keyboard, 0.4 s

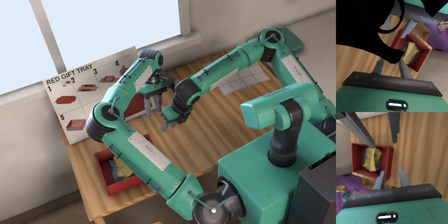R -103 1111 978, -42 91 6, 73 29 62, 38. L -158 1088 1045, -5 92 -38, -70 -30 -64, 42. Base. Camera 2040, -7 72 69, 100 9 0

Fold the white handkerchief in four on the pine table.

R> d25 r4 w22 i1 q10 l8 L> a14 f9 s15 i5 q12 j2 z8
